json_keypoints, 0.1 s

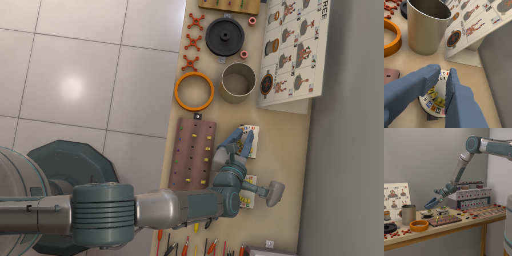R 713 293 87, 26 76 -59, 96 -22 15, 15. Base. Camera 559 135 1301, 0 13 -99, 99 13 1
{"arm": {"points": [681.8, 201.8, 158.3, 696.4, 297.1, 84.8, 730.4, 289.5, 90.1]}, "base": [0.0, 0.0, 0.000]}

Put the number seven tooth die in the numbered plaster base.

{"arm": {"points": [682.6, 200.7, 154.3, 697.3, 296.0, 80.7, 731.3, 288.3, 85.9]}, "base": [0.0, -0.2, 0.000]}
